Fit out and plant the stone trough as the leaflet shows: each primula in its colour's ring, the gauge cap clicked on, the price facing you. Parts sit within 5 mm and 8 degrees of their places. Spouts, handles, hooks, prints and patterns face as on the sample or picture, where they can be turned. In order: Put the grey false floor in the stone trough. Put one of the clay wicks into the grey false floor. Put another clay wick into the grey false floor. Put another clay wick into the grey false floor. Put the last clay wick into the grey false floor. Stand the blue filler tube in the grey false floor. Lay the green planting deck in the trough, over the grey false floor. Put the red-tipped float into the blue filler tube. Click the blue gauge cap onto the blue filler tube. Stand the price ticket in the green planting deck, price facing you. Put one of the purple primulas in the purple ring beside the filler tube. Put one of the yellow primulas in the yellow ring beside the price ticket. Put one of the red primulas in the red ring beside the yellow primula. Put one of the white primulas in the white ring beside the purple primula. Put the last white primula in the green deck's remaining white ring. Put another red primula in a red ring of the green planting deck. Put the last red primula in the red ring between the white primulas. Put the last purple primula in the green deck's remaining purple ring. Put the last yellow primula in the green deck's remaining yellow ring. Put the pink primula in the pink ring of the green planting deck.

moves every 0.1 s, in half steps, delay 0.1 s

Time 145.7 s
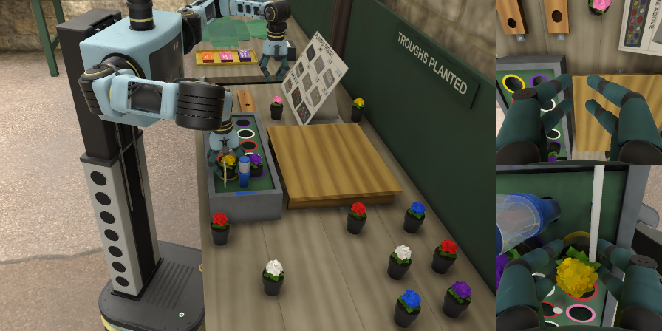C535 R490681505511599501401511487035t519475631i519526631m481527631r481474631e478594436 L527649601500600500600500509016t518516631i519484631m481484631r481516631e470603651

Rt500504499i500493498m500493498r500506498
Rt500499500i500499500m500499500r500499500
Rt500498500i500502500m500502500r500498500
Rt500496500i500504500m500504500r500496500
Rt500490500i500511500m500511500r500490500
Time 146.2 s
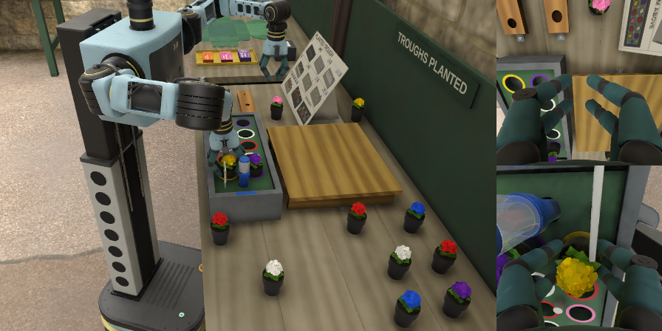C535 R490681505511599501401511487038t519473631i519528631m481528631r481472631e478594435 L527649601500600500600500509016t518516631i519484631m481484631r481516631e470603651

Rt500487500i500513500m500514500r500488500
Rt500491500i500509500m500508500r500492500
Ri500504500
hold
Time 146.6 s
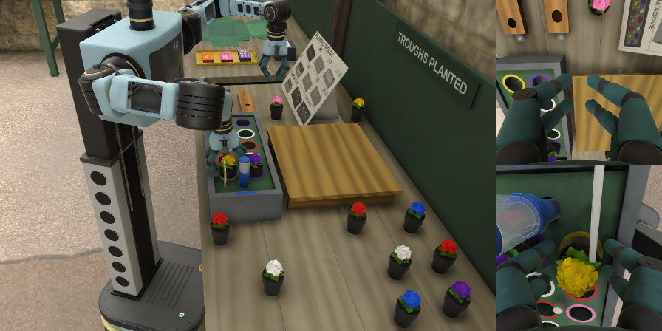C535 R490681505511599501401511487061t519462631i519538631m481539631r481462631e478594435 L527649601500600500600500509016t518516631i519484631m481484631r481516631e470603651

hold
R498498500
hold
R498492500
R498484498
R498464498
R498440498
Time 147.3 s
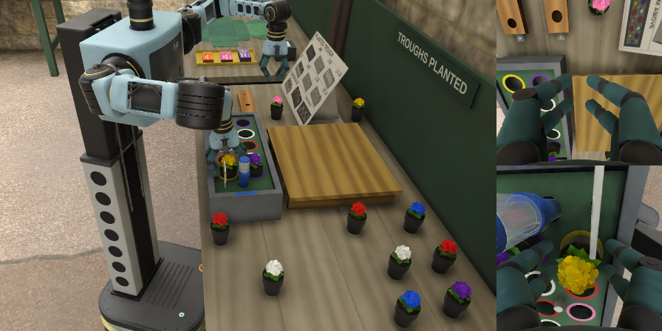C535 R490680505511599501401511487062t519461631i519539631m481539631r481461631e478592435 L527649601500600500600500509016t518516631i519484631m481484631r481516631e470603651

R498416498
R496394494e471444481
R495392474500500502500e453444460
R490402438500500506500
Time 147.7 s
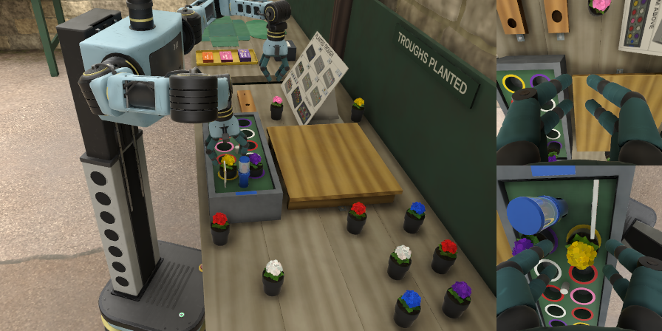C535 R490666504511599501401511487062t519461631i519539631m481539631r481461631e473585431 L527649601500600500600500509016t518516631i519484631m481484631r481516631e470603651

R488430403500498508500
R487464377500500510500
R485500367500500510500
R485534367498500510500
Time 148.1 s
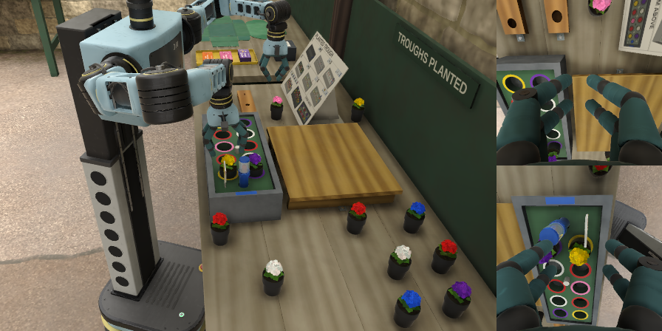C535 R489656490507600501401508487062t519461631i519539631m481539631r481461631e457584417 L527649600500600500600500509016t518516631i519484631m481484631r481516631e470603651

R487562377498500508500
R486586389498500508500e420550453
R488600403498500506500
R489606418498500506500
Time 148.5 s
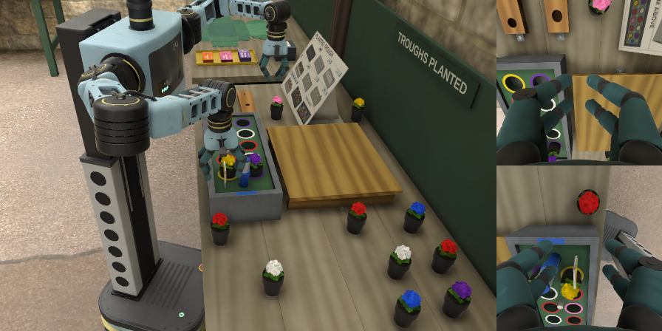C535 R487666470503600501401503487062t519461631i519539631m481539631r481461631e443593407 L527649600500600500600500509016t518516631i519484631m481484631r481516631e470603651

R490598436
R492580454
R493554470498500502500
hold
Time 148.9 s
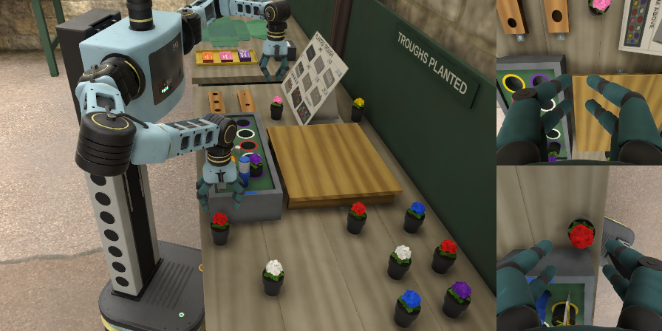C535 R486680460500600501401501487062t519461631i519539631m481539631r481461631e439598405 L527649600500600500600500509016t518516631i519484631m481484631r481516631e470603651

R496512494498500500500
R496504498
hold
hold
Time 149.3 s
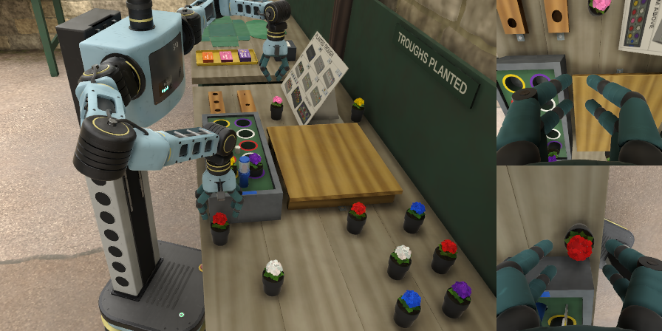C535 R486683459500600500401500487062t519461631i519539631m481539631r481461631e439599405 L527649600500600500600500509016t518516631i519484631m481484631r481516631e471603651

hold
R500526500t500505500i500495500m500495500r500505500e510518502
R500554500e516530503
R498574500t500505500m500495500r500505500
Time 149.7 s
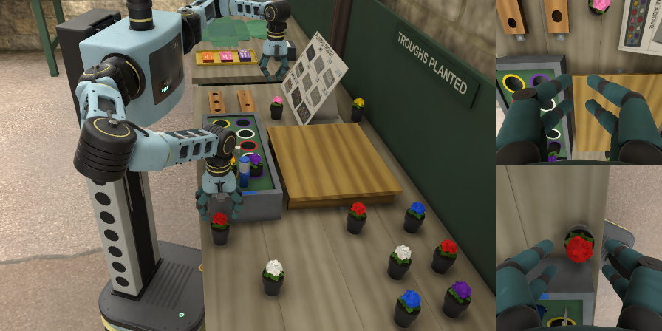C535 R486686459500600500401500487056t519464631i519536632m481537631r481464631e440601406 L527649600500600500600500509016t518516631i519484631m481484631r481516631e471603651

R498578498t500505500i500495500m500495500r500505500
R496562500t500505500i500495500m500495500r500505500
R496544500t500505500i500495500m500495500r500505500
R496524500t500505500i500495500m500495500r500505500
